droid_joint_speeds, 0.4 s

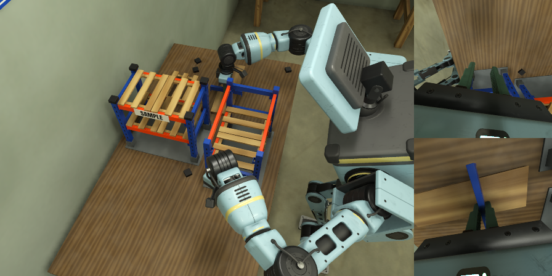R joints 116 38 -96 67 91 -82 -153, 631 -316 69, 1 0 -100, -3 100 0, 11. L joints 145 57 -105 108 106 -93 -60, 475 301 232, 0 1 -100, 94 -35 0, 35. Torso joints 382. Base. Camera 353 724 1198, 20 -54 -82, -95 -30 -4

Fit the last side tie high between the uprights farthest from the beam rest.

[0.07, 0.02, 0.04, 0.03, 0.01, -0.10, 0.01, 1.00, 0.00, 0.00, 0.00, 0.00, 0.00, 0.00, 0.00, 0.69, 0.000, 0.000, 0.000, 0.000]
